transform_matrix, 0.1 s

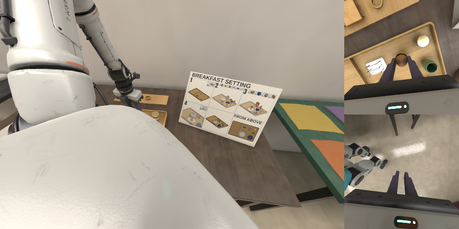R 289 -391 1009, 0 0 -100, 44 -90 0, 18. L 221 559 900, 9 5 -99, 56 -83 1, 41. Base. Head 54 46. Camera 117 66 1368, 41 57 -72, 81 -58 0
right matrix: 0.896 0.445 -0.004 0.289 0.445 -0.896 -0.004 -0.391 -0.005 0.002 -1.000 1.009; gripper: 0.018
left matrix: 0.825 0.558 0.086 0.221 0.556 -0.830 0.051 0.559 0.100 0.005 -0.995 0.900; gripper: 0.041
base: 0.000 0.000 0.000
head: 0.950 0.801

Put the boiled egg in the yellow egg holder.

left matrix: 0.825 0.558 0.087 0.221 0.556 -0.830 0.052 0.559 0.101 0.005 -0.995 0.895; gripper: 0.039
